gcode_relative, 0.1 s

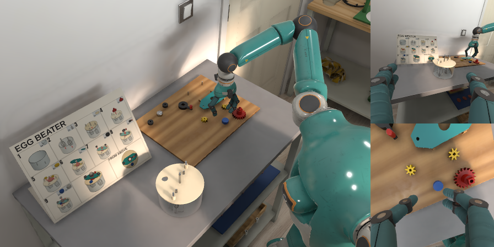R 279 -476 94, -1 0 -100, -96 -29 1, 47, tips 0 -37 146, 12 28 147, -12 27 147. L 454 196 197, 36 -93 -7, -93 -37 0, 126, tips 0 75 145, 12 -74 147, -12 -74 147. Base. Camera 572 609 1170, -9 -69 -72, -99 13 0

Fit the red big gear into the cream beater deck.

T1 G91 G1 X0.0 Y0.0 Z0.0 A0.0 B0.0 C0.0 S38.4
T1 M100 (thumb) 0.0 -6.1 -1.0
T1 M100 (index) 0.0 -1.4 -1.0
T1 M100 (middle) 0.0 -2.7 -1.0
